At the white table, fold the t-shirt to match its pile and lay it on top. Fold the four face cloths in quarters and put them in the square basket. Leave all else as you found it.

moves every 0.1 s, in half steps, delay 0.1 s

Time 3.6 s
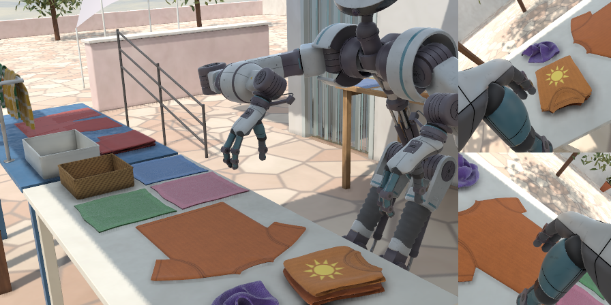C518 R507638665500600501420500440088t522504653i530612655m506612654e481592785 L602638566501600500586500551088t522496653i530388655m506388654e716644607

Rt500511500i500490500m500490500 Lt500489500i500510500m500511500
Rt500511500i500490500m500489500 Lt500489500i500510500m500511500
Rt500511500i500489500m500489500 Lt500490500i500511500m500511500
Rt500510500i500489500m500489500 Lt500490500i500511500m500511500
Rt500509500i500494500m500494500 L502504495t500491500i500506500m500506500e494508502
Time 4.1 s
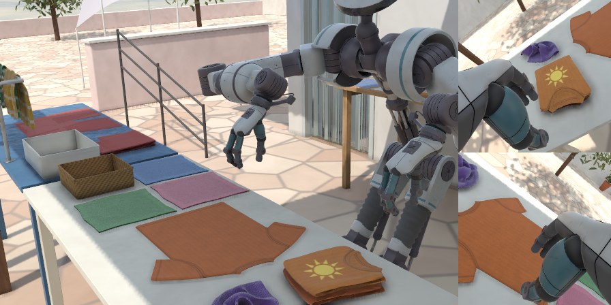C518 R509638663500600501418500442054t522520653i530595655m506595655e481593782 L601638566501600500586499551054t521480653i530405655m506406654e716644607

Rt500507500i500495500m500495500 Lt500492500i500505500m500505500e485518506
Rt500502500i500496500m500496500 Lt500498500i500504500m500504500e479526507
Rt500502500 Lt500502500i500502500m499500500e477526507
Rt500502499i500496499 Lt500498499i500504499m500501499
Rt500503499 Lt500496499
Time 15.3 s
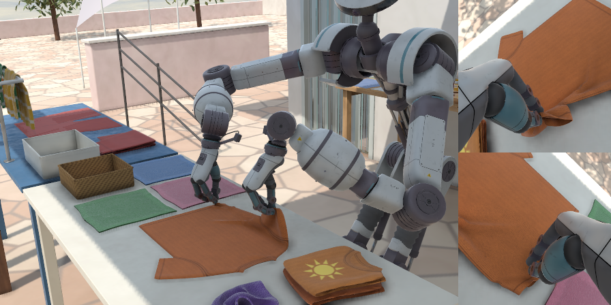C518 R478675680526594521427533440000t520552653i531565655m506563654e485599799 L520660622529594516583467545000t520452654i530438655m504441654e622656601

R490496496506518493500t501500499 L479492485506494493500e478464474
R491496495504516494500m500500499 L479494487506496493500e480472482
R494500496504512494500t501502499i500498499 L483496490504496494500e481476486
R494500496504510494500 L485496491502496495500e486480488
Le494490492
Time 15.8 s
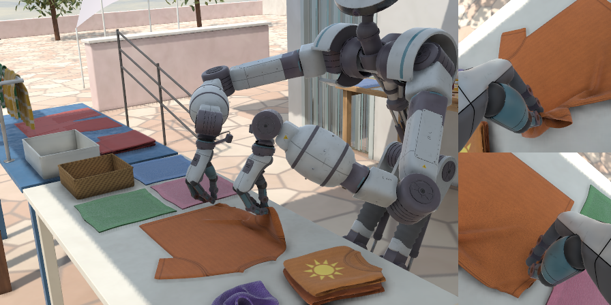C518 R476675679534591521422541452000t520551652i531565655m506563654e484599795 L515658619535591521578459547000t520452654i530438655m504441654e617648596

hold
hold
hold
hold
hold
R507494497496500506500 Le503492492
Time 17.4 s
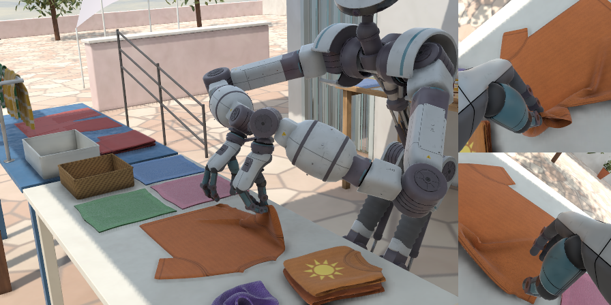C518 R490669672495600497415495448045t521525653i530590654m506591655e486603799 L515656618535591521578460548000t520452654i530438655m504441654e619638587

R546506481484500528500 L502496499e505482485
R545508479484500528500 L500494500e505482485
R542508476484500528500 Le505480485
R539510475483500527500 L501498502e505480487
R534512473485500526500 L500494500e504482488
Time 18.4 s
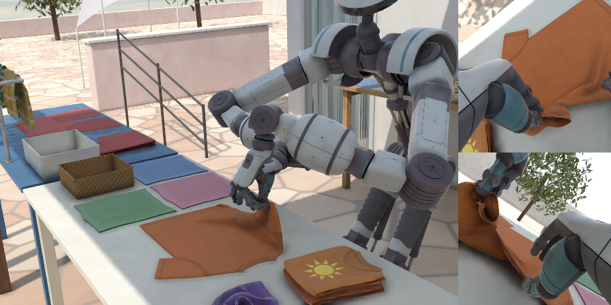C518 R507675657451582470430442458045t521525653i529591654m506591655e492627781 L516654619535591521578459548000t520452654i530438655m504441654e620631582

R514524481491500515500e511526469 L500496500e502486490
R508514488495500509500 Le501490493
R503506497
hold
hold
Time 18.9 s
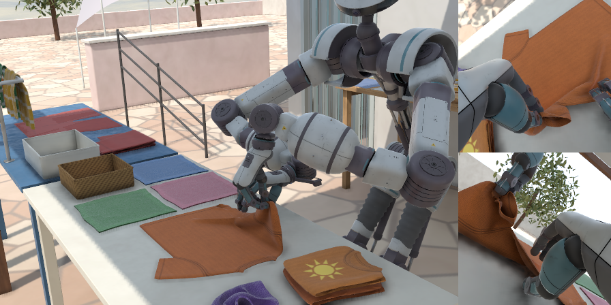C518 R509678654445577467434436460045t521525653i529591654m506591655e494631777 L516654619535591521578459548000t520452654i530438655m504441654e620629581

hold
hold
R488500492
R474500485
R468500485e493488499
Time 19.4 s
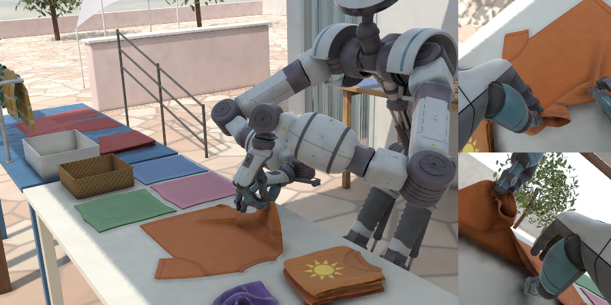C518 R506678652445577467434436460045t521525653i529591654m506591655e493630777 L516654619535591521578459548000t520452654i530438655m504441654e620629581

R469500489e494486500
R473500492e495488504
R473500498e496488510
R470500512e494488522
R469498524e495484535
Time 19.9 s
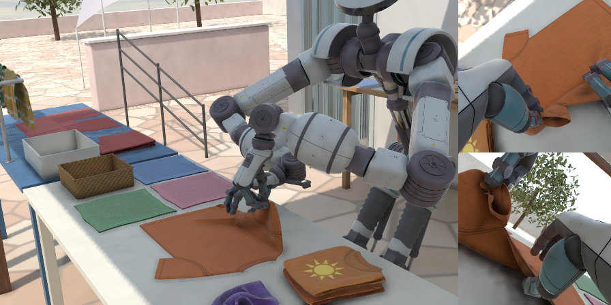C518 R498678652445577467434436460045t521525653i529591654m506591655e492627779 L516654619535591521578459548000t520452654i530438655m504441654e620629581

R472500531e495484541
R477498533e497484540
R480502536e498488542
R480500536e500486541
R483502537e500486541
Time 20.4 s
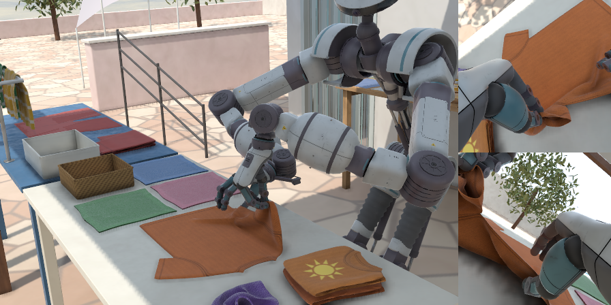C518 R491678662445577467434436460045t521525653i529591654m506591655e491623790 L516654619535591521578459548000t520452654i530438655m504441654e620629581

R481500538e502484542
R482500536e502486540
R482500534e503484538
R482502534e503486538
R481498532e505484537
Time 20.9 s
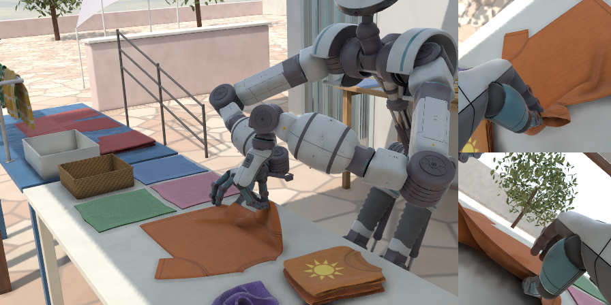C518 R487678671445577467434436460045t521526653i529591654m506591655e492618801 L516654619535591521578460548000t520452654i530438655m504441654e620629581

R483500531e504488535
R484498528e505486533
R485502526e504488531
R486500523e504488524
R493502514
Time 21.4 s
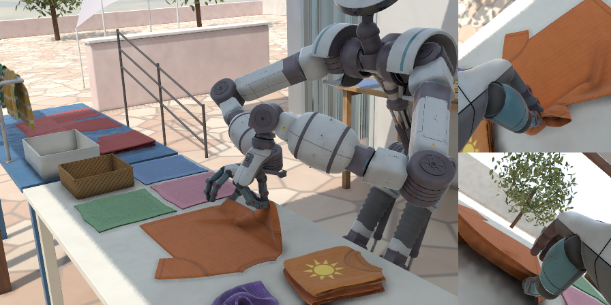C518 R483678679445577467434436460045t521526653i529591654m506591655e493615810 L516654619535591521578459547000t520452654i530438655m504441654e620629581

R497498503
hold
L500500500
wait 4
R500502500t500504500i500498501m500496500
R501504502t500505500i500497501m500494500
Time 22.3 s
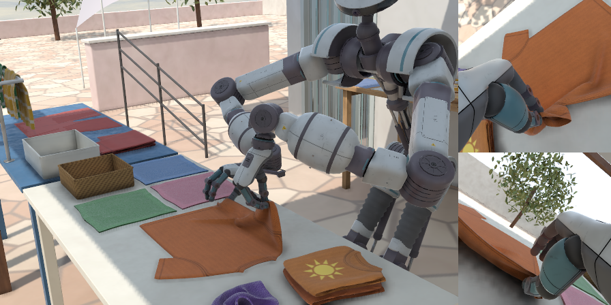C518 R482678679445577467434436460043t521526653i529590654m506590655e493615810 L516654619535591521578459548000t520452654i530438655m504441654e620629581

R503506503t500505500i500495500m500494500
R503506503t500504500i500493500m500494500
R503504501t500504500i500494500m500494500
R503504501t500504500i500494500m500494500
Rt500504500i500494500m500494500
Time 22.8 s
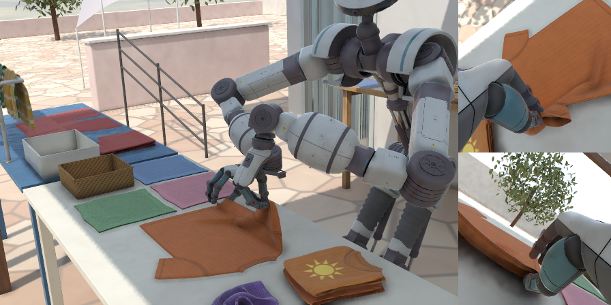C518 R483679679445577467434436460027t522533653i529581655m506580655e494616810 L516654619535591521578459548000t520452654i530438655m504441654e620629581

Rt500504500i500494500m500494500
Rt500505500i500494500m500494500
Rt499505500i500493500m500494500
Rt499505500i500493500m500494500
Rt500505500i500493500m500494500
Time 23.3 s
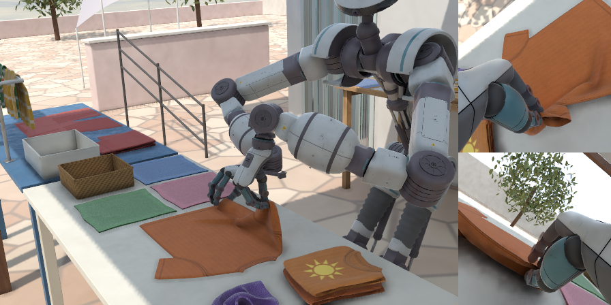C518 R483679679445577467434436460008t521541653i529570655m506569655e494616810 L516654619535591521578459548000t520452654i530438655m504441654e620629581

Rt500505500i500493500m500494500
Rt500506499i500493499m500494499
Rt500506500i500493499m500494500
Rt500505500m500496500
Rt500506500
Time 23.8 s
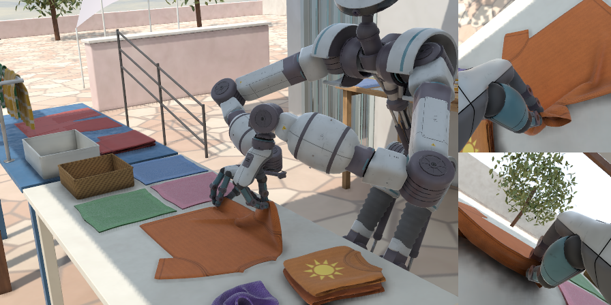C518 R483679679445577467434436460000t521545654i530565655m506561655e494616810 L516654619535591521578459548000t520452654i530438655m504441654e620629581

Rt500508497i500493497m500497498
Rt502522492i499483494m501493496
Rt504535485i498475489m501489494
Rt505539482i498472487m501488493
hold
hold
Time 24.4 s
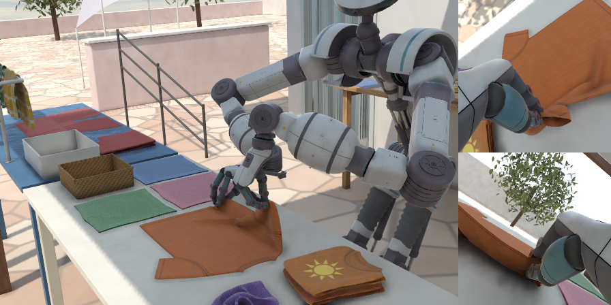C518 R483679679445577467434436460000t522548654i531563655m504558653e494616810 L516654619535591521578459548000t520452654i530438655m504441654e620629581

hold
R499498503504500494500
R498494505508500488500 L500500500502500499500
R497490508508500484500 L497500499
R497488508509500481500 L497500497501500497500
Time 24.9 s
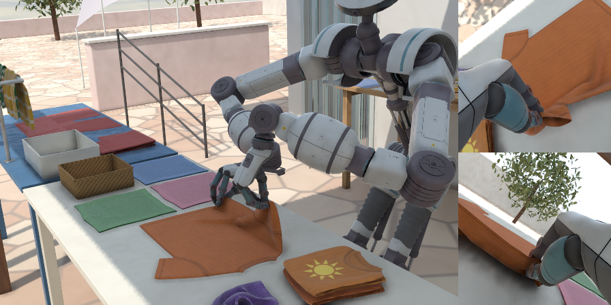C518 R483678681451582471430443458000t522548654i531563655m504558653e493613812 L516654619535591522578459547000t520452654i530438655m504441654e620629581

R495490509513500479500e490462506 L495500498501500497500
R492490508515500479500 L494500496503500497500
R492490506516500476500 L493500494502500495500e490488498
R492490506515500474500 L491502495502500495500e489480494
R488488503514500472500 L489502494504498494500e488478492
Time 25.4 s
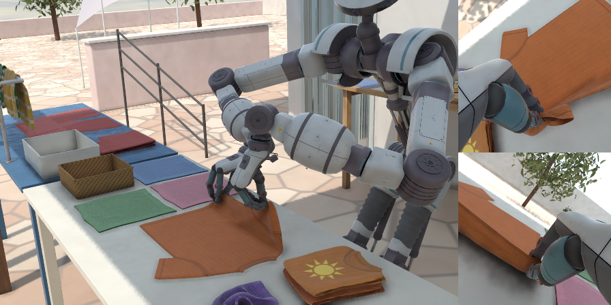C518 R482676683470594482420465451000t521548654i531563655m504558653e491603813 L514654618539589523576455546000t520452654i530438655m504441654e617627581

R485488500516500472500 L487506490504498494500e487482495
R480488498518500471500 L484508487505496491500e481488501
R479490496518500471500 L479510487505496491500
R475492493520500470500 L477512486507496491500
R476494490519500468500 L477516486507494491500e475484502
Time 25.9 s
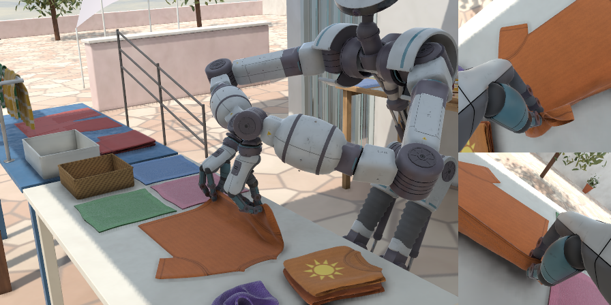C518 R477674683499600500414499448000t521548654i531563655m504558653e487593809 L509656615546584531570445546000t519452654i530438655m504441654e611624582

R476496490517500469500 L475518482507494491500e475472497
R476498490518500471500 L474518480506494489500e471478503
R476502488518500471500 L471522482506494489500
R476506488518500471500 L469528483509494490500
R476508488518500471500e487488449 L468530481509494490500
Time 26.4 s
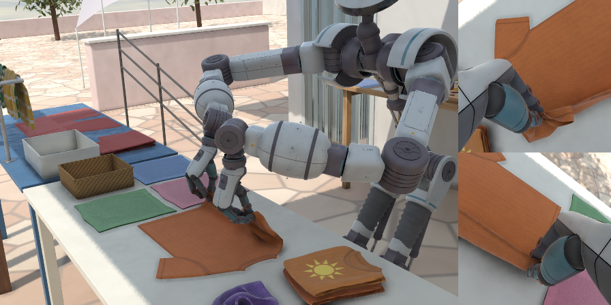C518 R473675681524596515418529450000t521548654i531563655m504558653e483588799 L502662611552576539562435545000t520452654i530438655m504441654e603620584

R477506486516500472500 L470530480506494489500
R479508487515500474500 L473530481507494491500
R480512489516500476500 L474532485507494491500
R482512488516500476500 L477530486505496491500
R482512488514500477500 L479530485504496494500
